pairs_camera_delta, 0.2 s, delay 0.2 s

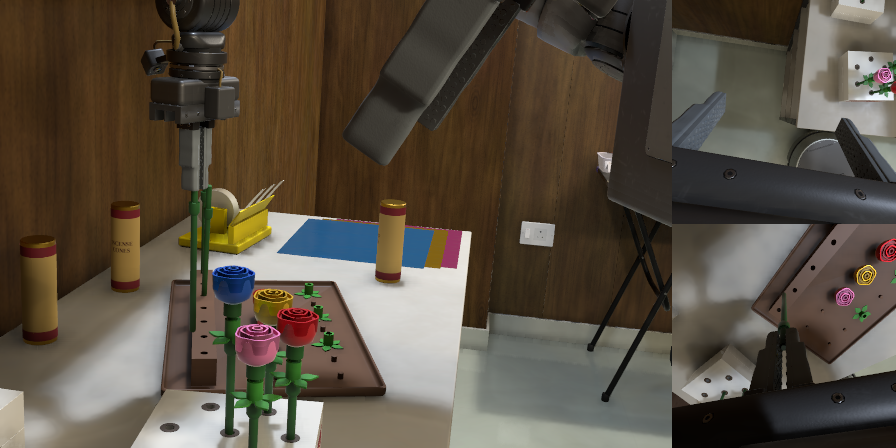R -169 -53 1031, -6 97 24, 49 -18 85, 6. L 33 -50 385, -53 78 33, 26 -21 94, 110. Base. Camera 451, 6 -97 -24

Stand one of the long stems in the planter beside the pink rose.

R: position x=-22 y=+1 z=-102 rotation rx=+0.1 ry=-0.1 rz=+0.0 grip=-6 | L: position x=-1 y=+1 z=-1 rotation rx=+0.1 ry=+0.0 rz=-0.1 | base forward=+0 left=+0 turn_left=+0.0
